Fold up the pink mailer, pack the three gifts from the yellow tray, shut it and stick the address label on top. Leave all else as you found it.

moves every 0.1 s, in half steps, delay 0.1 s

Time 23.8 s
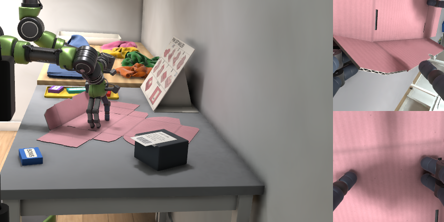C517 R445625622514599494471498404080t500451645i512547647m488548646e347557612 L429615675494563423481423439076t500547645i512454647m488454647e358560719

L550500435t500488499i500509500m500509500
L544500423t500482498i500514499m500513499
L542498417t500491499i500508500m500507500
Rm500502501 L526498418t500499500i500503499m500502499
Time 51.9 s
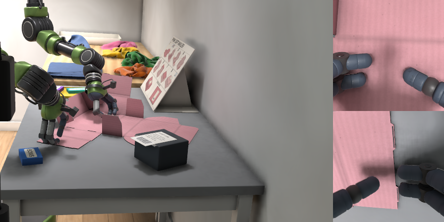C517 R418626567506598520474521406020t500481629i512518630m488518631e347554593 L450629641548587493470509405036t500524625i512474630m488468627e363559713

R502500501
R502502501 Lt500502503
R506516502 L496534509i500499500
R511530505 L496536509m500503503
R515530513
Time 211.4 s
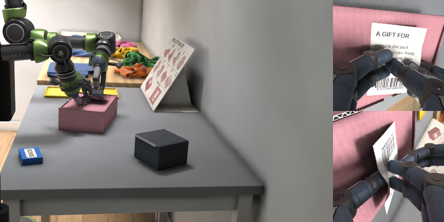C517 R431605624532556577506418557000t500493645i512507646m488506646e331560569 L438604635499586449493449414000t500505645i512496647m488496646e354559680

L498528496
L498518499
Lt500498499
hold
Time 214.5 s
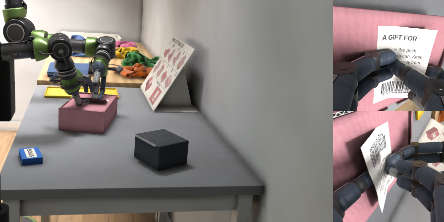C517 R431603624532555577505418557024t500477646i512517646m488517647e331560569 L438607635499585448492448415000t500507645i512500644m488500644e354559680

R488498475t500502499 Li500496502
R489498470t500503499 Lm500496502
R487498464t500503499
R486496458t500503500 Lt500496498i500497501m500498501
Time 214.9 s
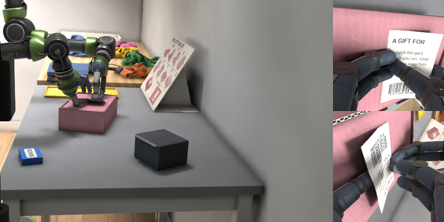C517 R429602620531555577505418557022t500478645i512517646m488518647e328560568 L438607635499586448492448415000t500507645i512500644m488500644e354559680

R484496457t500503500 Lt500492496i500501500m500501500
R489494468 Lt500489495i500503499m500503499
hold
Rt500501501 Li500503499m500503499
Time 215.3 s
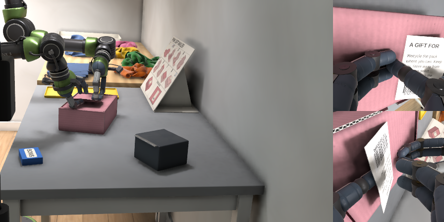C517 R427602613532555577506418557019t500481645i512517646m488518647e325559568 L438607635499586448492448415000t500506644i512500644m488500644e354559680

Lt500490496i500503499
Rt500500501 Lt500492497i500502500m500502500
Lt500498500i500497502m500497502
hold
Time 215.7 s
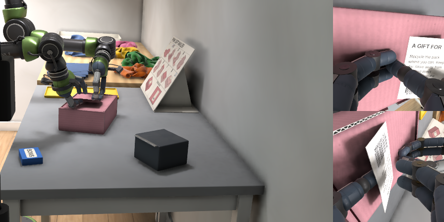C517 R427602613531555577506418557019t500482646i512517646m488518647e325559568 L438607635499586448492448415000t500506645i512500644m488500644e354559680

Lt500498499
Rt500499500 Li500497501m500496501
hold
Li500496501
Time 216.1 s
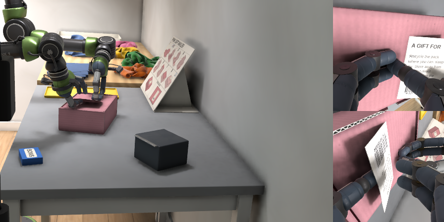C517 R427602613532555577506418557019t500481646i512517646m488518647e325559568 L438607635499586448492448415000t500507645i512500644m488500644e354559680

hold
Lt500498499
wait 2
Rt500501500i500496500m500495500 L497486500502496501500
L496466502506492502500i500496502m500496502
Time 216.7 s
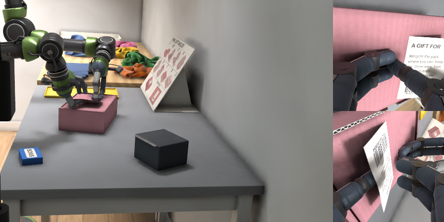C517 R427602613532555577506418557020t500481646i512517646m488518647e325559568 L438607635499586448493448415000t500507645i512500644m488500644e354559680

R498498499i500496500m500495500 L497456505510486502500
R498498499i500496500m500495500 L494460508515478503500
Ri500496500m500495500 L493472510519474504500
Ri500496500m500495500 L493478510521470505500
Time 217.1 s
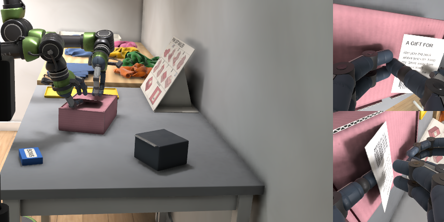C517 R427602613531556577506418557013t500482646i512513646m488512647e325559568 L438602636502589454501454411000t500506644i512497645m488496645e349559679

Ri500496500m500494500 L495482511523468506500
R500500500503500500500i500496500m500495500 L496484509523468506500m500500501
R499494502513500499500i500495500 L495486511523468506500
R499490504526500498500i500495500 L495486511524470504500i500500501
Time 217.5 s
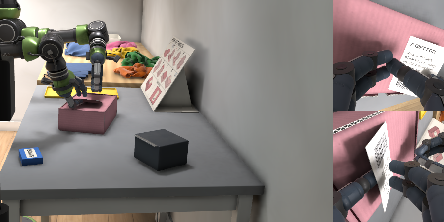C517 R427602613532555577506417556008t500482646i512508646m488506647e325559568 L437599638506594467519466408000t500506644i512497645m488496646e344560679

R503488517528500498500t500504499i500499499m500498499 L495486511524470504500i500500501
R508492530526500498500t500508497i500498498m500495497 L496486509524468504500t500499500i500501500
R513496544516500499500t500511496i500496497m500493496 L496486509523468506500m500501500
R516500550m500494497 L496486509523468506500
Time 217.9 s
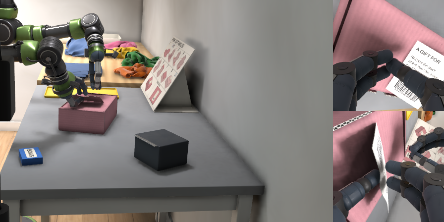C517 R428600616532543585505410544000t500487644i512505645m488502645e326559569 L437597640508598481536479409000t500506645i512497646m488496646e342560679

R512508545494500498500t500506498i500495498m500495498 L496486512523468506500t500498499
R509514533483500500500 L495490507523470506500
R505520518474500502500m500495498 L495506494520472507500
R501522508472500502500 L496526475515476506500
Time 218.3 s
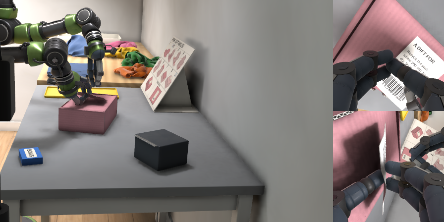C517 R430602623532546583505412547000t500489643i512504645m488501645e329560568 L436595642506600495553493415000t500506645i512497646m488497646e342560679

R499516502479500502500 L495542462513478506500
R498508499487500501500t500506498m500495498 L497546459510482507500
R498502499 L496534470507488505500
Ri500495498m500494498
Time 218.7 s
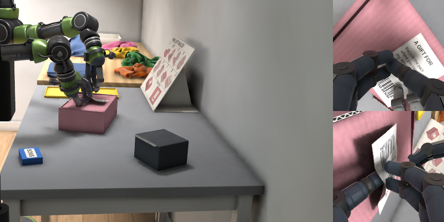C517 R431604623531555577506418557000t500489644i512504645m488501645e331560569 L436602636502600503563501422000t500506645i512497646m488497646e344560678

Lm500501499
hold
hold
Lm500501500
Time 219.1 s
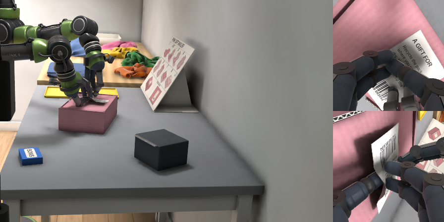C517 R431604623531556577506418557000t500489644i512504645m488501645e331560569 L436603635501600504564502423000t500506645i512497646m488497646e344560678

Lt500498500
R497500500 Li500501500
hold
hold
Lt500498499m500501500
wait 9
Rm500493497
hold
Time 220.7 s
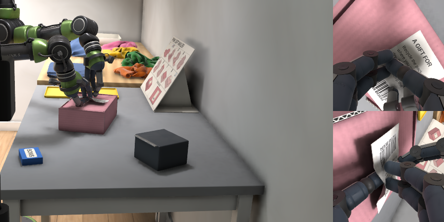C517 R431604623531556577506418557000t500489644i512504645m488501645e331560569 L436603635501600503564502423000t500505645i512497646m488497646e344560678

hold
hold
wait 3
R502498501500494500500 L502500494
R504496501500488500500 L506502487
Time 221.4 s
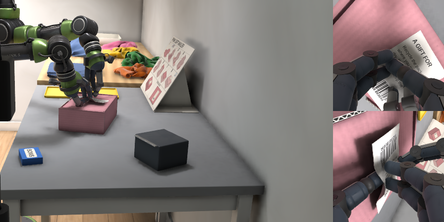C517 R431604623531556577505418557000t500489644i512504645m488500645e331560569 L436603635501600503564502423000t500505645i512497646m488497646e344560678

R506498502500486500500 L508508486
R506500502501488498500 L502512490
R503502500501492498500 L499516494
L497518498
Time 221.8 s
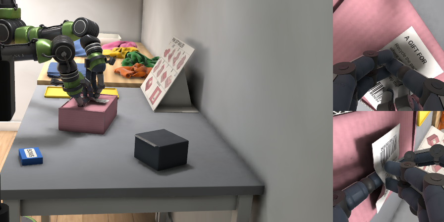C517 R432604624525556579501418557000t500489644i512504645m488500645e334560569 L437605633501600504564502423000t500505645i512497646m488497646e346560677

L498522499
L497524500
R500502500502500501500t500508497i500498500m500492496 Lt500498499
Lt500494497i500504498m500504499
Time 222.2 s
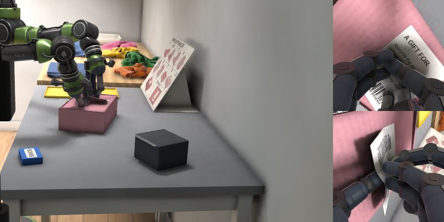C517 R431604624525556579500418557000t500488644i512502644m488501646e334560570 L437606633501600503564501423000t500505645i512497646m488497645e346559677

Lt500490496i500507497m500506498
Lm500507498
Li500507497
R499500502 Lt500492496
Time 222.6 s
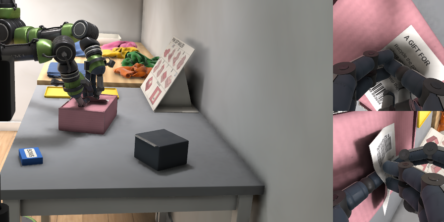C517 R432604623525556579501418557000t500488644i512502645m488501646e334560570 L437606633501600503564501423000t500503644i512497646m488497645e346559677

Rt500504499i500499500m500495498 L497518500
Rt500501500i500500501m500499500 L497520500
R499498502t500499500i500502500m500502500
R499494502t500497500i500503500m500503500
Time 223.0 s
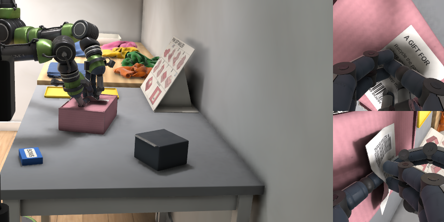C517 R431604624525556579501418557000t500487645i512502646m488503647e334560570 L437606633501600503564501423000t500503644i512497646m488497645e346560677

R500492500t500496499i500505499m500504499
R500490497t500492500i500512501m500512500 L499520502
R500490497t500492499i500512501m500513500
R499492494t500493500i500510502
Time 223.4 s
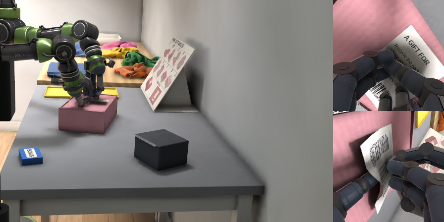C517 R431603624525555580501418557016t500478645i512512646m488512646e334560570 L437606633501600503564501423000t500503644i512498646m488497645e346560677

R499496492t500495500i500506501
R498498486t500496500
R495500482 L497520500503498500500
R495500477
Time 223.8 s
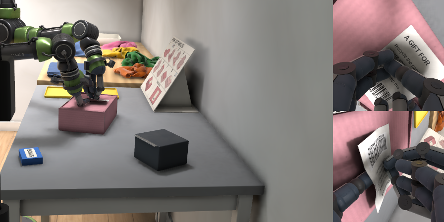C517 R431602623525555580500417556025t500475645i512518647m488517646e334560569 L437607633501600502564501423000t500503644i512498645m488498645e346560677

R492500473
R492500470t500498500
R491500471
R493500478
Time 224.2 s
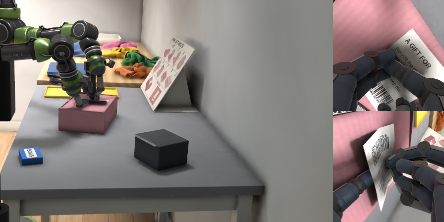C517 R431602620525554580500417556025t500476646i512518647m488517646e333560569 L437607632502600503565501424000t500503643i512498645m488498645e346560677

Rt500498500 L498520506502500501500
Lm500505498
hold
hold
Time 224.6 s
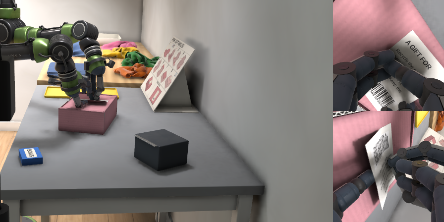C517 R430602619525554580500417556025t500476646i512518647m488517646e332560569 L437607632502600502564501424000t500503643i512498645m488498645e346560677

R494500481
R494498471
R489496460
R491494464t500499500
